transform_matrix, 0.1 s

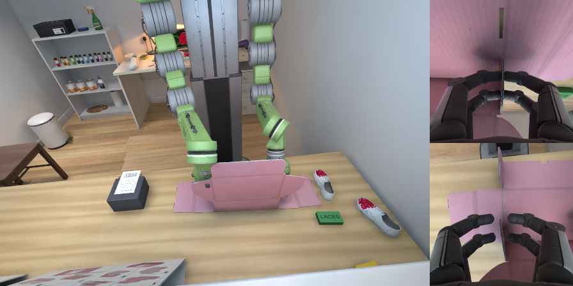R 496 -68 85, -34 2 -94, 6 100 0, 20, tips 19 -18 131, 18 18 131, -18 18 130, -18 -18 131. L 541 166 34, 42 -3 -90, 5 100 0, 0, tips 19 8 129, 18 -6 129, -18 -7 130, -18 8 130. Base. Camera 983 -28 683, -77 -1 -64, 6 99 -9
right matrix: -0.939 0.060 -0.339 0.496 0.057 0.998 0.018 -0.068 0.339 -0.002 -0.941 0.085; gripper: 0.020; thumb: 0.019 -0.018 0.131; index: 0.018 0.018 0.131; middle: -0.018 0.018 0.130; ring: -0.018 -0.018 0.131
left matrix: -0.904 0.055 0.425 0.541 0.048 0.999 -0.026 0.166 -0.426 -0.003 -0.905 0.034; gripper: 0.000; thumb: 0.019 0.008 0.129; index: 0.018 -0.006 0.129; middle: -0.018 -0.007 0.130; ring: -0.018 0.008 0.130
base: 0.000 0.000 0.000

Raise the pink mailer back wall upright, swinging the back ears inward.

right matrix: -0.939 0.059 -0.339 0.497 0.057 0.998 0.018 -0.067 0.340 -0.003 -0.940 0.085
left matrix: -0.906 0.053 0.420 0.540 0.048 0.999 -0.024 0.167 -0.420 -0.002 -0.907 0.029; thumb: 0.019 -0.001 0.124; index: 0.018 0.012 0.116; middle: -0.018 0.013 0.115; ring: -0.018 -0.014 0.114
